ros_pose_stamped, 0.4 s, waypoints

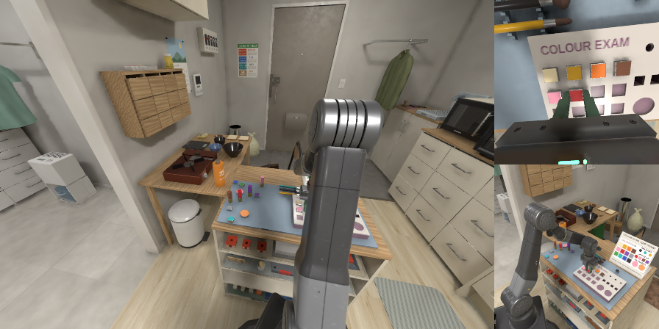R 514 136 59, 0 0 -100, 41 -91 0, 25. Base. Camera -95 53 639, 69 50 -52, 58 -81 0
pose: {position: {x: 0.5136, y: 0.1364, z: 0.0590}, orientation: {x: 0.978, y: 0.209, z: 0.001, w: 0.001}}
gripper: {position: 0.0247}
base: {forward: 0.0000, left: 0.0000, turn_left: 0.000}

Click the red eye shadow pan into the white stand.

pose: {position: {x: 0.5135, y: 0.1365, z: 0.0613}, orientation: {x: 0.977, y: 0.215, z: 0.000, w: 0.001}}
gripper: {position: 0.0397}
base: {forward: 0.0005, left: 0.0003, turn_left: 0.000}
